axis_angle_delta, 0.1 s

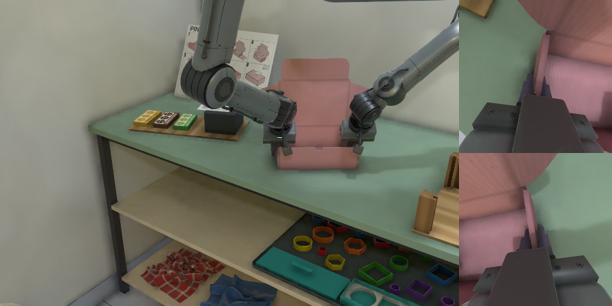R 395 -97 32, 55 -2 -84, -5 -100 0, 15. L 404 133 25, 53 -2 -85, -4 -100 0, 13. Base. Camera -955 296 686, 90 -1 -44, -2 -100 -2

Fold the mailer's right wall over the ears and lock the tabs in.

right position: -0.1 0.1 -1.3; rotation: 0.80 -0.16 0.57 0.1; gripper: 1.1
left position: -0.2 -0.1 -0.4; rotation: -0.11 -0.96 -0.24 1.0; gripper: 0.4
base: 0.0 0.0 0.0
